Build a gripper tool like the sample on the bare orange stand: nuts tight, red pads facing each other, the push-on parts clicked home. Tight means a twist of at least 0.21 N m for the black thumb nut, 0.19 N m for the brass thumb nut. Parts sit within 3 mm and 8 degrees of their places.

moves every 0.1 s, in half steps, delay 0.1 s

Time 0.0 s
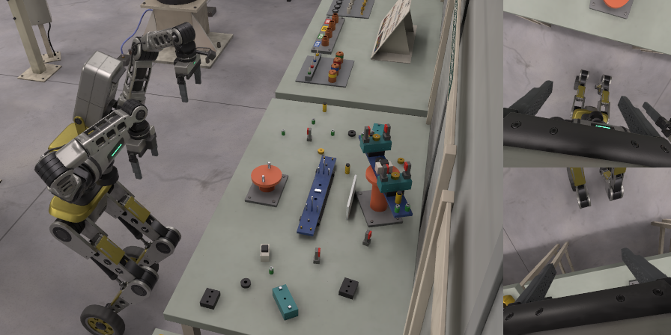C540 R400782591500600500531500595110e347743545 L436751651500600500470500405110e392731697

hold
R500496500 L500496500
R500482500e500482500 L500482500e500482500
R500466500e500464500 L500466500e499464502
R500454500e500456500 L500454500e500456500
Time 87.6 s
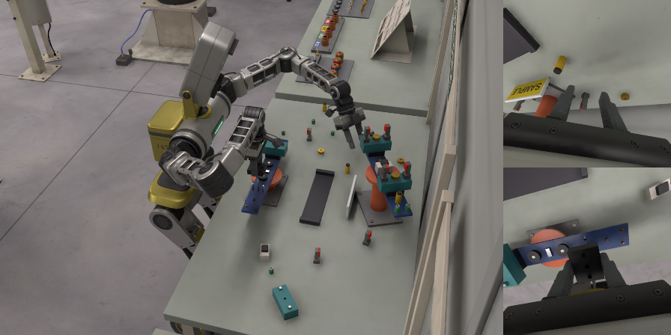C540 R489796596500600500470500405043e462745530 L587819652532585458579501562042e522767731

L628534510491454489500
L620526507493460490500
L591518504496476492500
L556510501498488496500
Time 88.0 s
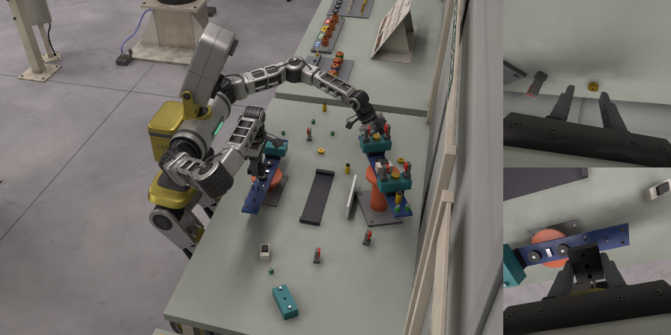C540 R489796596500600500470500405043e462746530 L614826654550580466556500583042e529771718

L527504500
hold
hold
hold
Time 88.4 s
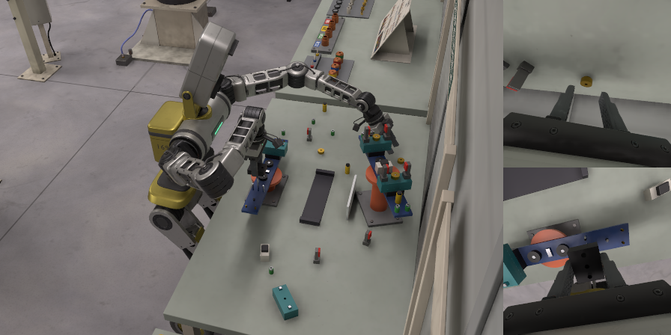C540 R489796597500600500470500405043e462746530 L619827654551579467554501584042e531774711

R500510500500502500500 L513516489
R500518500 L526534481
R500522500 L529546477
R499518502 L528544481
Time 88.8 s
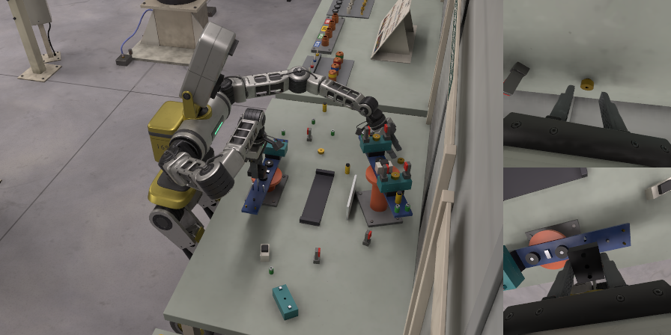C540 R489799596500600500469500405043e462747530 L623831651551579467554500584042e532777707

R500514500 L519530487
R500510500 L510516493
L505506496
R500500500
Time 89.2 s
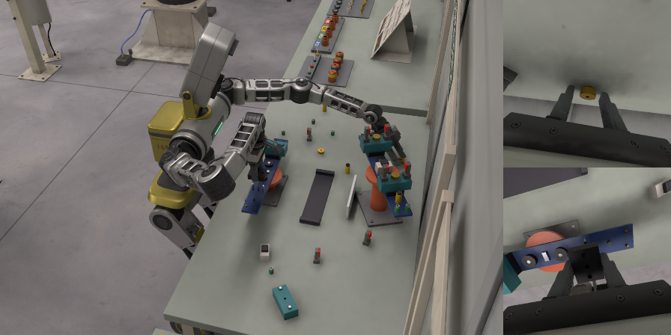C540 R489802597500600500469500405043e463748529 L626837649551579467554500584042e533783697

hold
hold
R500518500 L500500503501500498460
R500540500 L500500500501500498460
R500552500 L500500500500500500469
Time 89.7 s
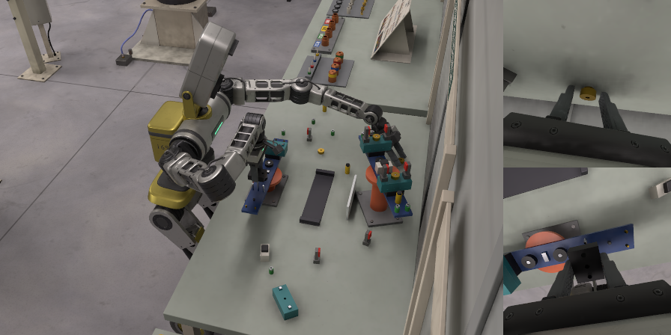C540 R489803597500600500469500405043e463749529 L626837649552579467554500584031e533783697

R500554500 L498498499
R500546500e510514500 L492482504
R500536500 L485462511
R500524500 L465434524
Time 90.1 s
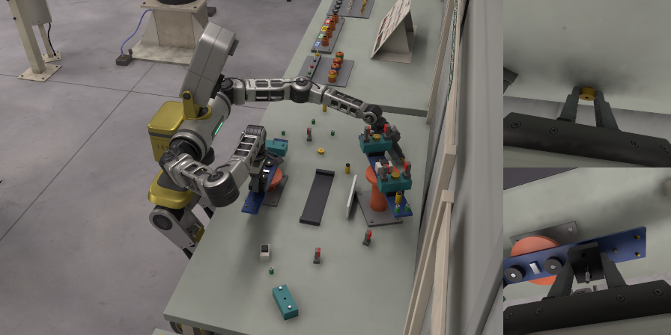C540 R489815597500600500469500405043e466753529 L626836649552579467554500584025e533781699

R500514500 L444416534
L427408534499498502500
R500502500500502500510 L414412527499492502500
R500502500500502500508 L401426515500482503500
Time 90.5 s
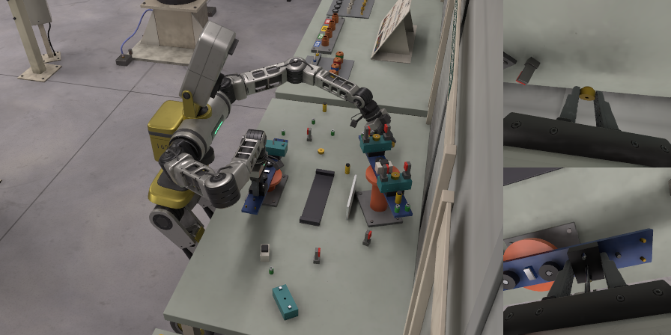C540 R489818597500600500469500405043e466755529 L614819655552579467553500585025e529769717

R499500502500500500500 L387440503500472503500
R500484500 L380452493500464500500
R502468497 L378458489500462500500e477460518
R522458476 L377466486500462503500e487458498
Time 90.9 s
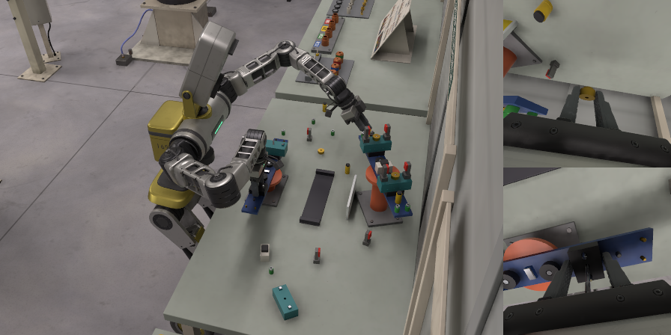C540 R489817597500600500469500405051e466754529 L590805657558579478535500594025e520759730

R544458453 L377472483500460503500e495456479
R550478423 L375476479502460501500e502454462
R549502397500500500481 L373478478502460501500e507450449
R541522384 L372480480502460501500e508446434
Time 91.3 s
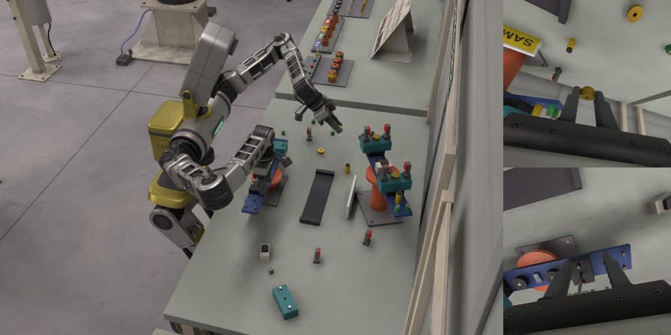C540 R497809587500600500469500405051e460754525 L563799653562579495507501600025e519749727

R533532381 L370484478500460503500e505444417
R523536381498498499500 L370488478500460503500e500444404
R515540380 L369492477502462501500e485434394
R505542380 L370494478500464500500e460420390
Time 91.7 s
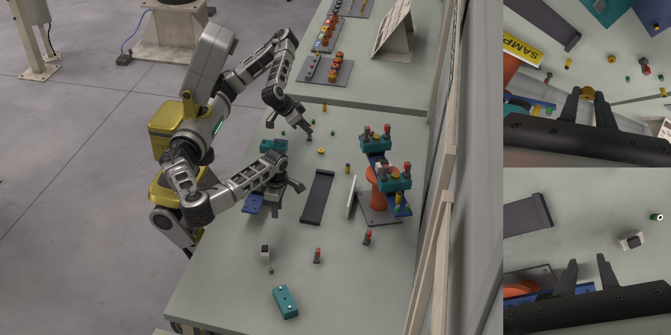C540 R504815561499600501469500405032e447762517 L535795649560579513477501597025e519737710

R493540382 L376498480500466500500e438418397
R477536388 L403502487500478503500e449446424
R466532397 L435502491500490503500
R469522423 L466502496
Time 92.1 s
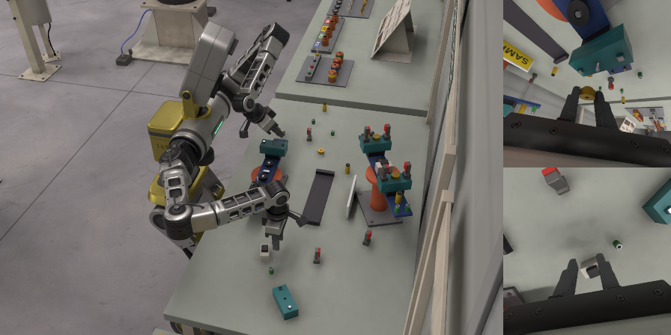C540 R503824535500600501470501405032e434769513 L510794645556578527456501590025e509722689

R473514451 L488502496500498503500
R485506477
L500500500
hold
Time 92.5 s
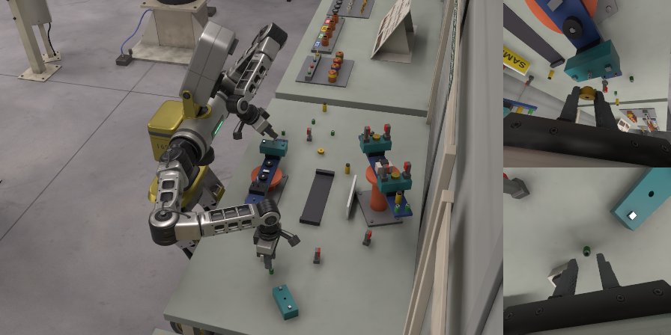C540 R497828523500600500470500405032e426772512 L505795645554579528454500589025e508721686

hold
R503518502 L501510498
R504536501 L503520500
R504544501 L502522501
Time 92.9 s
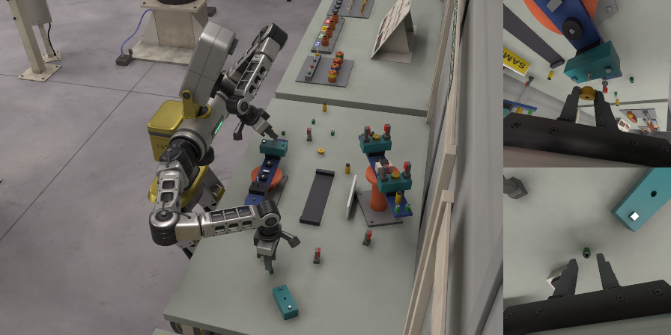C540 R497830523500600500470500405032e426772512 L505796645554579528454500589025e508721686

R503540500 L500518500
R500530500 L498514499
R500518500 L498510499
L500506500
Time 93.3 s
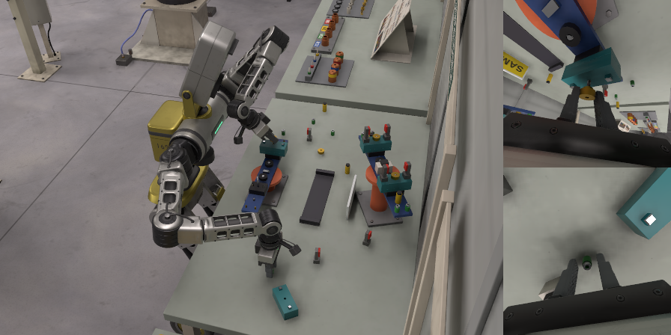C540 R498838523500600500470500405032e427774512 L505800644554579528454500589025e509723683

hold
R500500500
hold
R500500500500500500468 L500500500
L500506500
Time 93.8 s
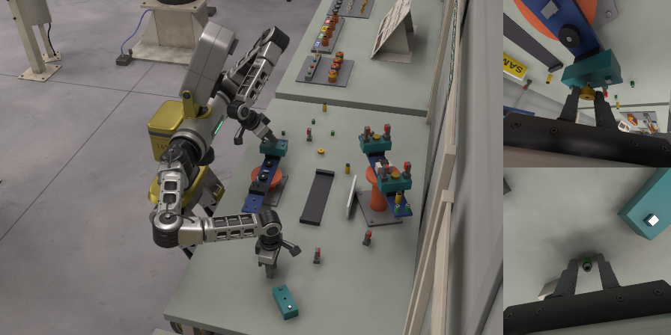C540 R498838523500600500470500405021e427774512 L505801645554579528454500589025e509723683

L500514500
hold
R500496500 L500504500499500502510
R499480502 L500500500499500502509
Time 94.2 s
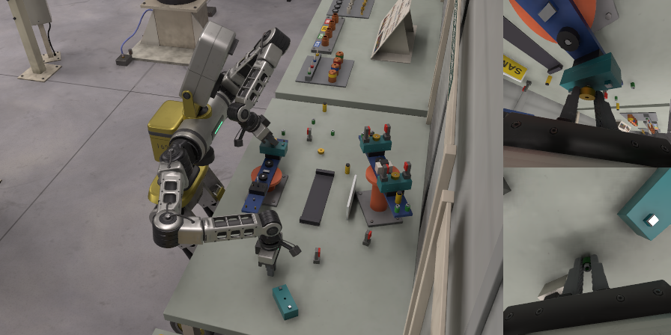C540 R498838523500600500470500405014e427774512 L506802645554579528454500589027e510723682

R498458506 L500500500498498503500
R496428527 L498502499491496516500
R489410553e500472503 L497504500483492530500
R482414583 L499504502480490535500
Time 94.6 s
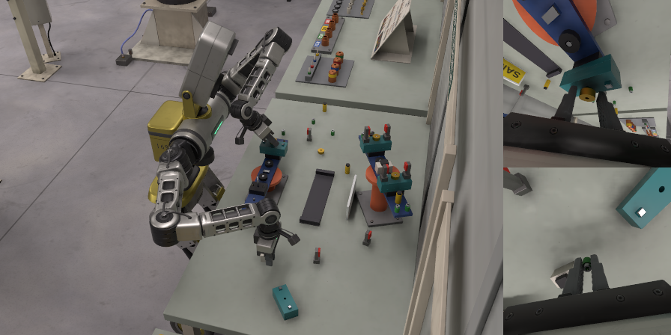C540 R497826527501600500470500405014e426772512 L505803644546585525452500588034e512725686

R477430604 L498504499479492536500
R473452616 L498504499479492536500
R473468623 L500504500477490535500
R475480625 L498504499477490535500
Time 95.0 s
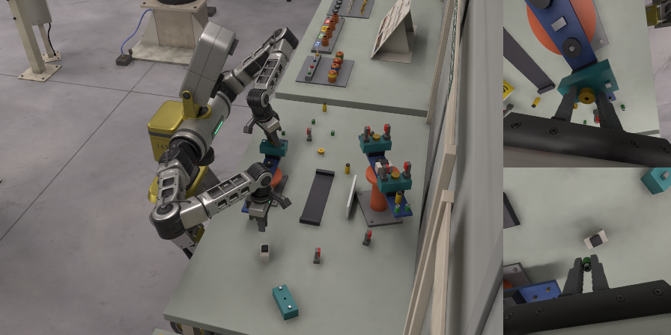C540 R492813550500600499470499405014e429767513 L505804644519597512446500584034e518733702

R475490617 L498502499478492531500
R479500591e550468516 L498500499486496520500
R487504560e535478513 L500500500
R492504529
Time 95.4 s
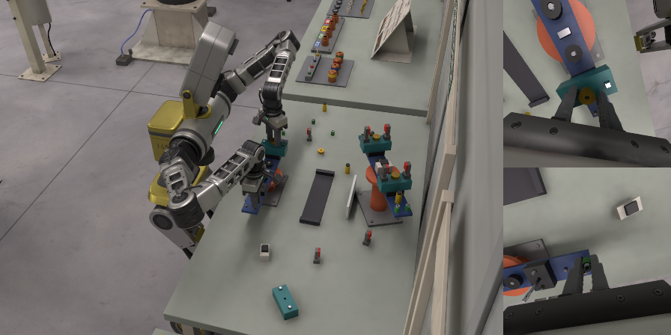C540 R487811572500600499470499405014e441760516 L505804644500600500442500582034e521742714

R499502509
hold
hold
R500510500 L500500500500548500466
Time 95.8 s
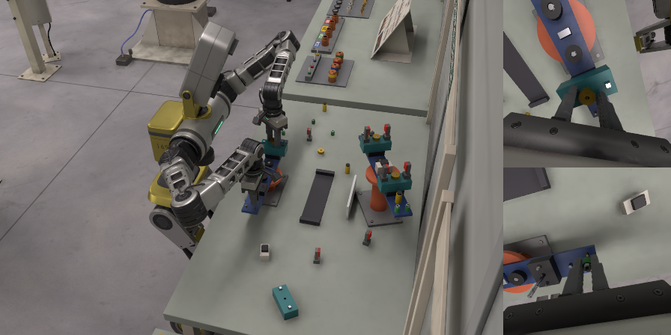C540 R487811574500600500470500405014e444759516 L505804644500600500442500582034e521742714

R503520500 L500500500500598500500e511520498
R503522500500500497500 L500502500500616500500
R500520500 L500500500500616500500
R500516500 L500500500500616500500
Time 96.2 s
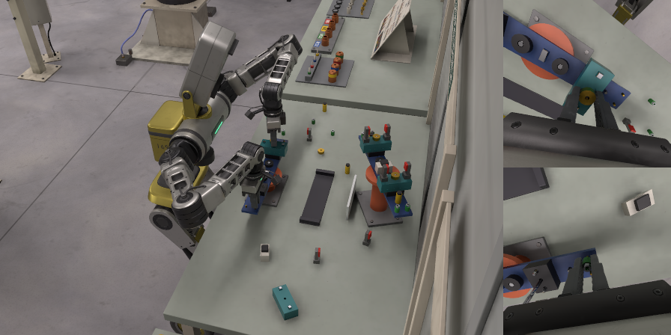C540 R487815574501600500470500405014e444760516 L505804644500600500508500600025e523746714

R500510500 L499500502500618500500e511524498
R502504501 L499502502500618500500
L499502502500616500500
L500502503500616500500
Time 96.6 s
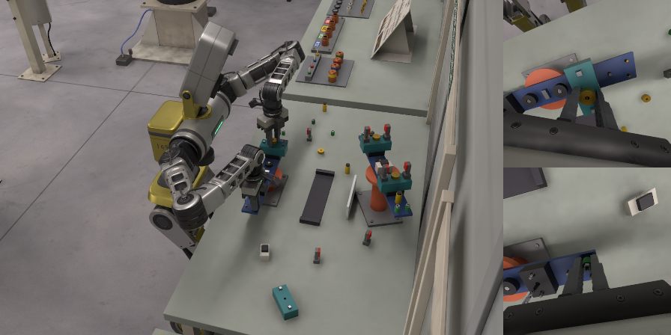C540 R487817574501600500470500405014e444761516 L505804644500600500583500556025e526752713

R502500501500500500500 L500502503500618500500e508522499
L500502503500618500500
L500502503500616500500
L500502503500616500500
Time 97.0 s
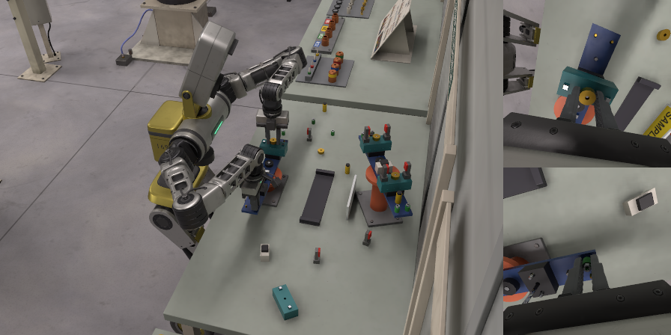C540 R487817574501600500470500405014e444761516 L504804644500600500596500470025e528757712

L502502501500616500500
L503502502500616500500e505520496
L503502502500616500500
L503502502501618498500e503512495
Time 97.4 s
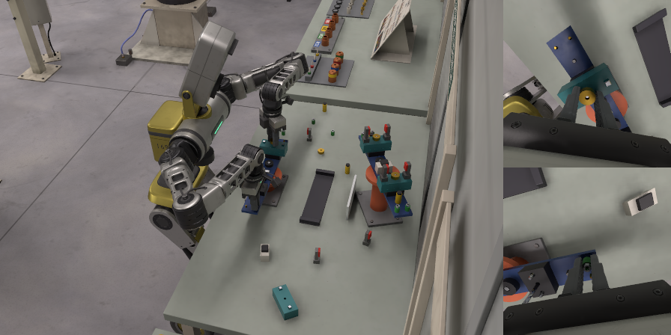C540 R487817574501600500470500405014e444761516 L504804644500600500537500407025e530763710

L503502502501618498500e500498500
L503502502500616500500
L503502500500616500500e500498503
L503502500500616500500e499492502
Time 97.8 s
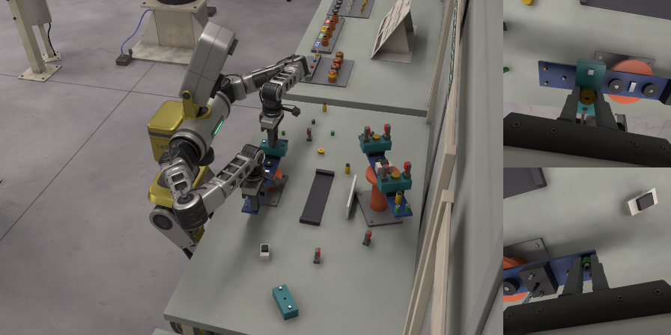C540 R487817574501600500470500405014e444761516 L504804644500600500451500413025e530765710

L503502500498616499500
L503502500498616499500e499500502
L503502500500608500500
L503502500500568500500
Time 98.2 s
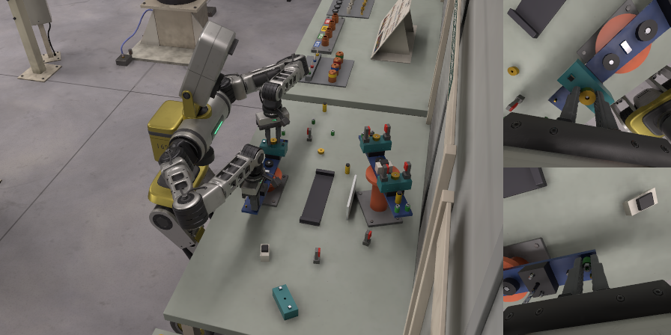C540 R487817574501600499470500405014e444761516 L504804644500600500402500482025e530765710

L501502498500524500500
hold
hold
R502508501 L501500498500452500510e497484505
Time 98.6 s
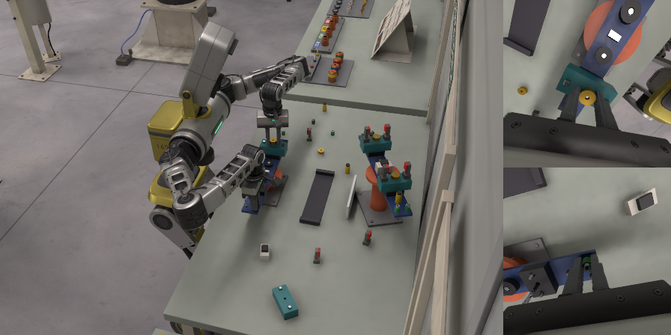C540 R487817574500600499470500405014e444761516 L505804644500600500400500503025e530766709

R502518501 L501500498500402500509
R502522501 L500500500500386500500
R500526500 L502502501500386500500e491474509
R500526500 L503502500500386500500
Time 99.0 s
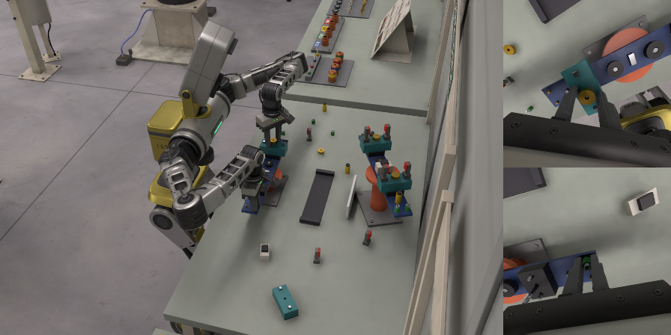C540 R487818574501600499470499405014e444762516 L504804644500600500421500439034e530762710

R502520501 L501500498500386500500
R502508501 L501498498500388500500
R502498501 L503498500500388500500e490472507
R502496501 L503498500500386500500
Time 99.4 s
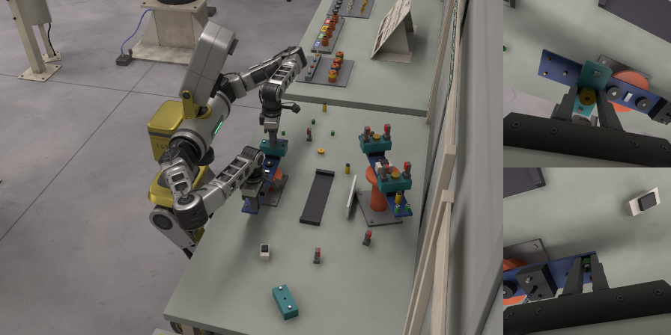C540 R487819574501600500470500405014e444762516 L505804644500600501496501400034e528757712

R502496501500500500510 L500500500498386499500
L500500500498388499500e488474506
R502492501 L499500502499388502500
R498480499 L500500500499386502500
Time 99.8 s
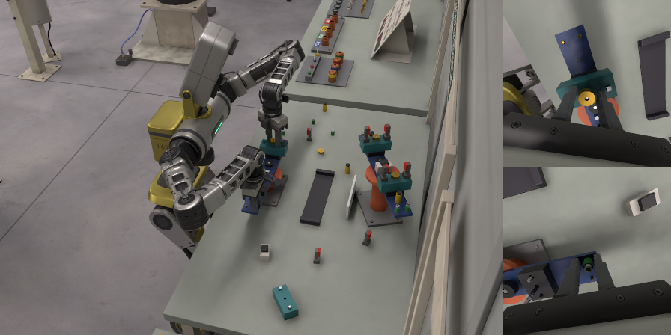C540 R487818574501600500470500405024e444762516 L505804644500600500573500432034e525751713

R503464502 L500500500500386500500e486470502
R528454520500494497500 L500500500500386500500
R556458538499488492500 L500500500500386500500
R584480555496476482500 L502500501500388500500e484472501
